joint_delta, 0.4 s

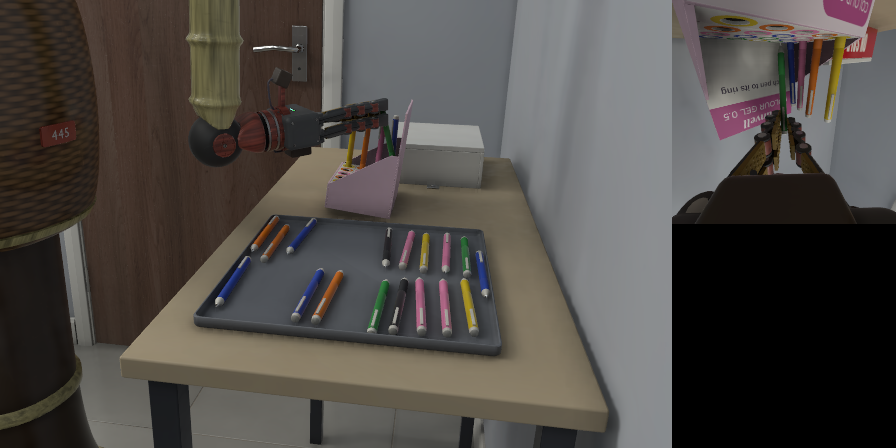R joints -24 43 76 62 154 97 1, 535 364 160, 63 77 9, -78 63 2, 9. Torso joints 421. Base. Camera 893 -656 347, -36 87 -34, 92 39 2

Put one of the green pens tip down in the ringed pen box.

R492514489497507455496491 B500500500
